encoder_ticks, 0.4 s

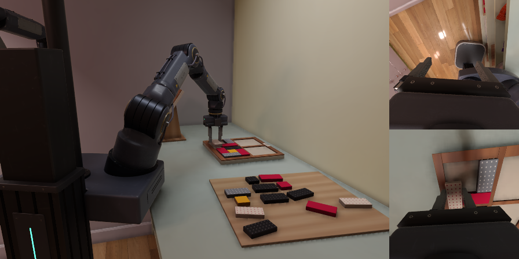R joints 1 56 -32 65 9 57 -45, 584 -375 54, 0 0 -100, 37 -93 0, 38. L joints 1 -5 3 106 -20 80 6, 341 287 313, 0 0 -100, 0 -100 0, 110. Torso joints 523. Base. Camera -722 -454 436, 96 13 -25, 14 -99 -1
2062,2687,1684,2783,2145,2693,1540,38,2060,1996,2082,3250,1820,2961,2111,110,523,0,0,2048

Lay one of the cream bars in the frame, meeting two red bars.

2069,2698,1687,2784,2147,2681,1539,32,2060,1996,2082,3250,1820,2961,2111,110,523,0,0,2048
